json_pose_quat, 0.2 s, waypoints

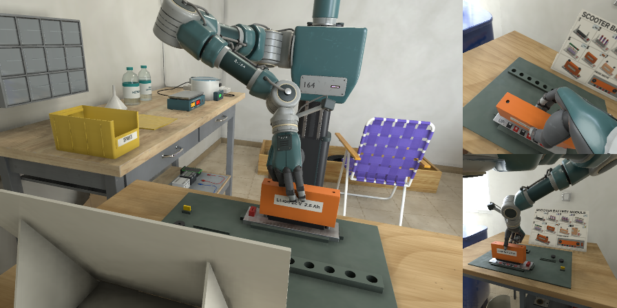R 433 1 923, -15 26 -95, 99 2 -15, 31, tips 16 23 124, 24 69 126, 6 70 125, -10 43 56, -22 41 51. Base. Camera 1101 28 1250, -90 -26 -35, -29 96 4
{"arm": {"position": [0.433, 0.001, 0.923], "rotation": [0.146, -0.699, -0.699, -0.040], "gripper": 0.031, "thumb": [0.016, 0.023, 0.124], "index": [0.024, 0.069, 0.126], "middle": [0.006, 0.070, 0.125], "ring": [-0.010, 0.043, 0.056], "little": [-0.022, 0.041, 0.051]}, "base": [0.000, 0.000, 0.000]}

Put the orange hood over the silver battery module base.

{"arm": {"position": [0.433, 0.000, 0.915], "rotation": [0.146, -0.699, -0.698, -0.040], "gripper": 0.017, "thumb": [0.017, 0.044, 0.119], "index": [0.023, 0.058, 0.123], "middle": [0.005, 0.059, 0.122], "little": [-0.021, 0.041, 0.051]}}
